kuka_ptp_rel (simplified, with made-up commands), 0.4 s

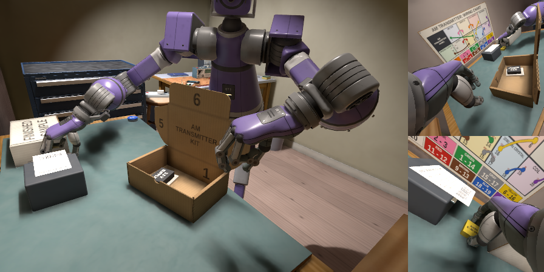R joints 42 52 -20 107 13 -77 65, 530 -399 35, 14 -10 -98, 79 -59 17, 36, tips 15 15 125, 24 67 126, 7 66 126, -10 40 66. L joints 86 30 -29 69 86 -87 -38, 604 146 186, -7 -24 -97, -44 88 -18, 26, tips 15 -27 124, 24 -67 125, 6 -68 125, -10 -40 66. Torso joints 421. Base. Camera 1002 198 419, -87 -27 -41, -31 95 5

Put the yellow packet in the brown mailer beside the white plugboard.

R: PTP_REL {A1 0.54, A2 0.44, A3 0.48, A4 0.90, A5 0.87, A6 -1.19, A7 -0.46}
R: GRIP(19.0)
R: SET_thumb({thumb_x 0.8, thumb_y 13.2, thumb_z -2.9})
R: SET_index({index_x -0.9, index_y -3.2, index_z -1.8})
R: SET_middle({middle_x -0.9, middle_y -5.1, middle_z -2.9})
R: SET_ring({ring_x 0.0, ring_y 0.3, ring_z -3.9})
